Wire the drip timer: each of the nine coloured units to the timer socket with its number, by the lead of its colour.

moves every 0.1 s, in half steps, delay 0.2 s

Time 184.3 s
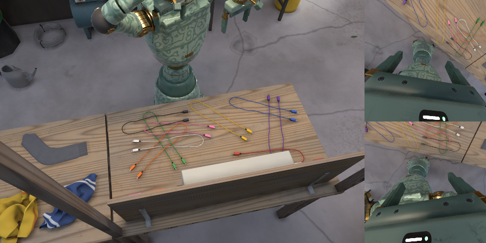C560 R488692472499600500419499442110e428673455 L556704482500600500419500441110e586670544

hold
B501500499
B503500496
R500500500 L500500500 B506499493
B510499489
B513499486
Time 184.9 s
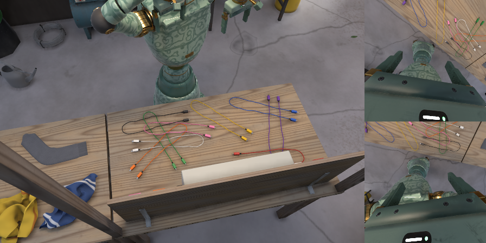C560 R488692471499600500418499442110e427673455 L556704480500600500418500442110e587670542

B516499483
B518498479
B521498476
B523497474
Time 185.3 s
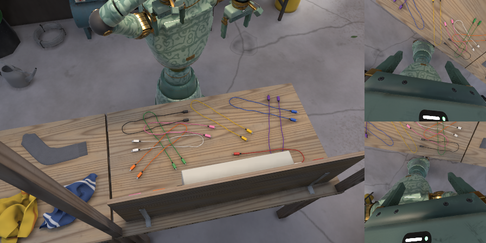C560 R487692467499600500416499446110e426673453 L556704472500600500416500446110e589670535

B525497472
B526497471
B528497469
B528497468
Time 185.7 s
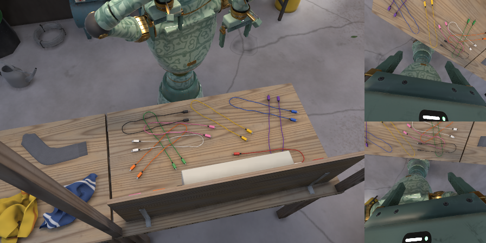C560 R484692458499600500412499453110e423673450 L553704458500600500412500453110e591670518

B529497468
B529497467
B529497467
B528497468
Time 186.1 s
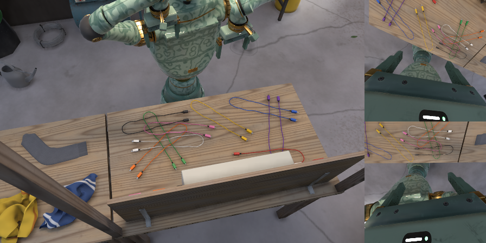C560 R480692447499600500407499463110e417673445 L549704439500600500407500462110e593670493

B528497469
B527497470
B524497473
B522497475
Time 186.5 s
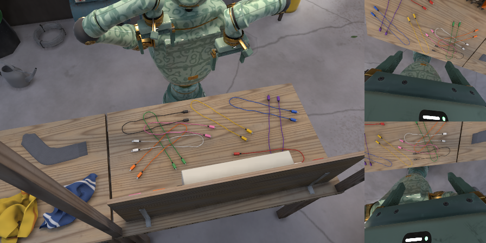C560 R475692437499600500404499471110e413673441 L543704423500600500404500471110e592670473

B520498478
B518498480
B515499483
B512499487
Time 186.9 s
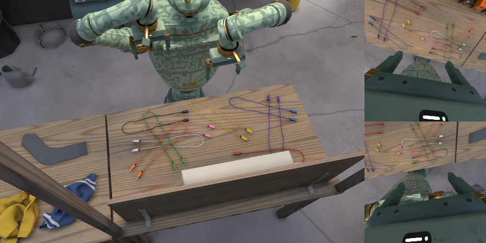C560 R471692430499600500402499478110e409673439 L538704412500600500402500478110e590670458

B509499490
B506499493
hold
hold
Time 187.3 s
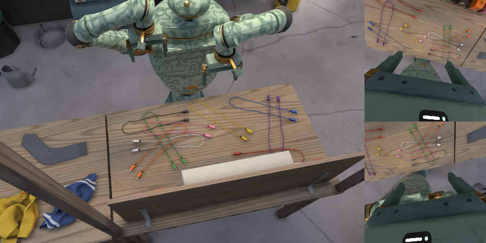C560 R469692427499600500402499481110e408673438 L536704407500600500402500481110e589670452

hold
hold
hold
hold
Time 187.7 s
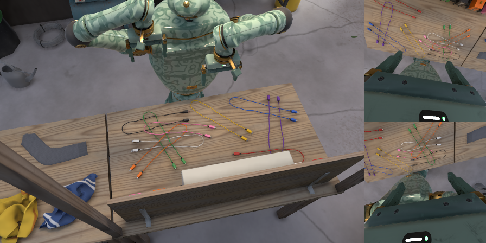C560 R469692428499600500402499481110e407673438 L535704407500600500402500481110e589670451

hold
R503502502501500498500
R507504505504498498500
R509508504506496495500
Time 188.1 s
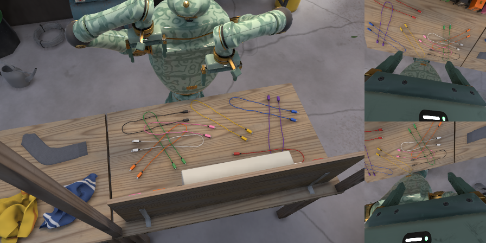C560 R469692427499600500402500481110e407673438 L535704407500600500402500481110e589670451

R513510506510496492500
R516512509511496491500e500516483
R521514512513496487500e500518483
R523514516517496485500
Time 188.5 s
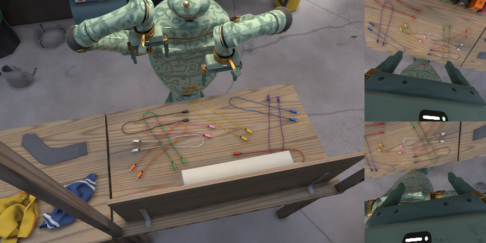C560 R472695429505600507403506479110e407676434 L535704407500600500402500481110e589670451

R525514520521496483500
R529512525525496481500
R531510529529496479500
R532504534535498478500
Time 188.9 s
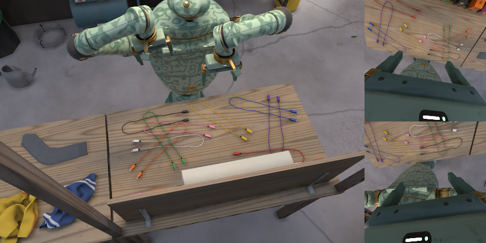C560 R477697432514597519404519477110e407681430 L535704407500600500402500481110e589670451

R531496540541502475500
R528486544547504474500e494558469
R524476546552506473500e493564471
R520464545559508475500e494566474
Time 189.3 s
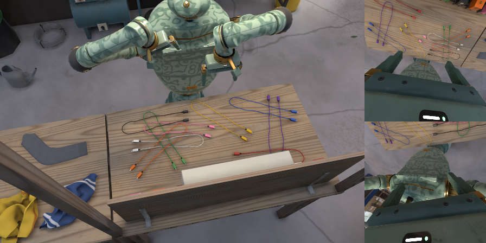C560 R483698439530585544409540485110e407690423 L535704407500600500402500481110e589670451

R515448542568510479500e493574476
R505434535576512481500e492576480
R496420524583512484500e486582488
R483408510591510487500e487584494
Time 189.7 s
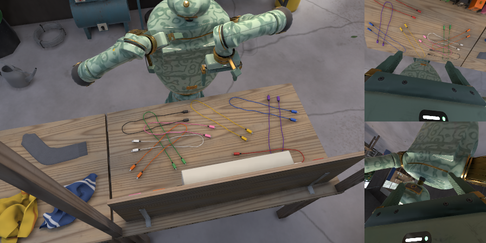C560 R487687449548546575419555518110e405708417 L535704407500600500402500481110e589670451

R471402490598506492500e484586501
R459400467603502498500e482586509
R451404445607496503500e483586515
R440410421613490505500e479584524
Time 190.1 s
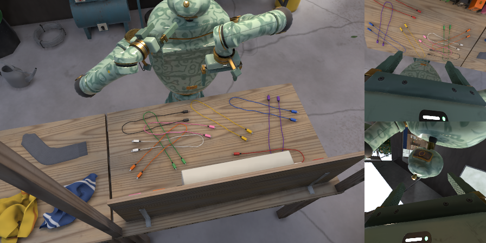C560 R482667448554486583423533555110e402725417 L535704407500600500402500481110e589670451

R435426400614484507500e479580531
R433446382615476509500e477578537
R432470366618468508500e477574545
R435498361619460506500e479568549
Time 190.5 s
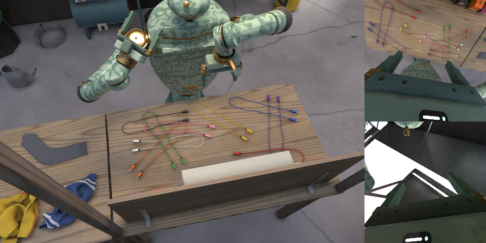C560 R470652431550435557418486556110e398738421 L535704407500600500402500481110e589670451

R439524359620454505500e476564556
R450550367615452501500e477554559
R459574375615450499500e476546564
R471596390612452496500e476538564
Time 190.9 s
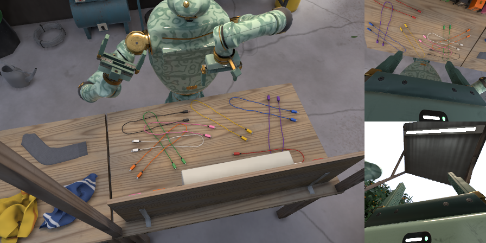C560 R456655398546412494412454491110e391754435 L535704407500600500402500481110e589670451

R479618403609458497500e475532565
R483636415604468503500e479526563
R482644434594480511500e483520561
R471650444584494519500e482510558
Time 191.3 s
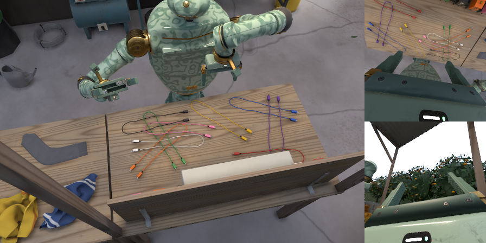C560 R451678377556436447423484438110e386760449 L535704407500600500402500481110e589670451

R467646463570500529500e485506550
R461640478560502536500e485500543
R455636491553504539500e485494540
R451628505548502540500e485490540
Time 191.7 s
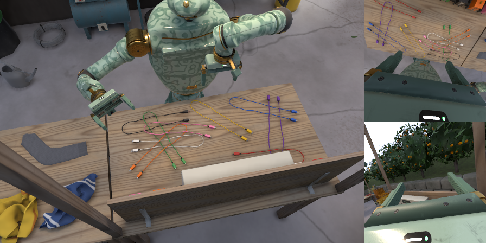C560 R445706368564477426425505434110e383762458 L535704407500600500402500481110e589670451

R447618517543500539500e485488536
R445608528541500540500e487486533
R443600534539498539500e487486530
R443590541536496536500e488484528
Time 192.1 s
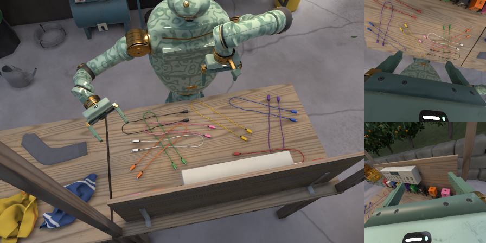C560 R435733370563521425423506437110e380761467 L535704407500600500402500481110e589670451

R444580547533494533500e489486527
R446566548530494530500e491486523
R447558549529494529500e491484520
R450550548525492527500e492484519
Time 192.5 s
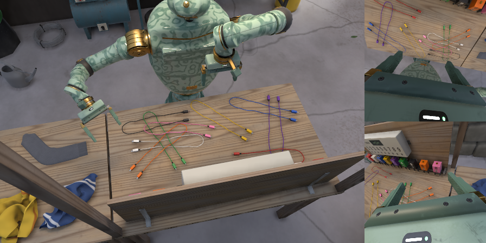C560 R421753380555556438424503435110e378759475 L535704407500600500402500481110e589670451

R454542546523492523500e492484519
R456534543520492521500e493486517
R461526539518492520500e493486510
R466520532515494517500
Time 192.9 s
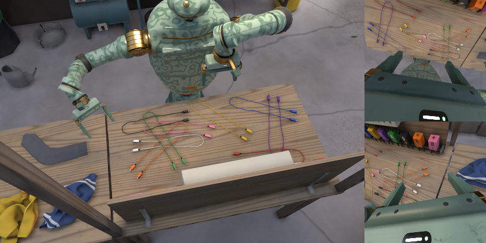C560 R411762390546574452427501432110e377756479 L535704407500600500402500481110e589670451

R472516527511494515500
R477514523511496512500
R482508519509496508500
R488504514505498506500
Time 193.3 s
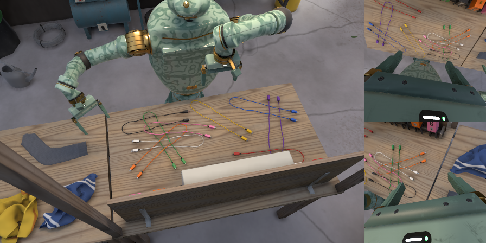C560 R404766396540583461430500429110e376754481 L535704407500600500402500481110e589670451

R493502507502498504500
R498502503
hold
hold
